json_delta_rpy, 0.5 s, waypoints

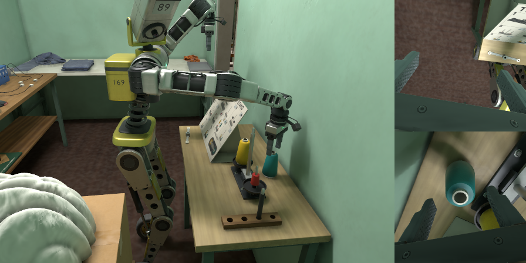R 566 -170 132, 0 0 -100, -67 -75 0, 72. L 313 463 436, 0 0 -100, 0 -100 0, 110. Base. Camera 218 -1150 689, 2 90 -44, 100 -2 2

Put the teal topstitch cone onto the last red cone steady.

{"right": {"position": {"x": 0.1, "y": -0.3, "z": -36.4}, "rotation": {"roll": 0.2, "pitch": 0.0, "yaw": -0.1}}, "left": {"position": {"x": -0.2, "y": -0.2, "z": -0.3}}}
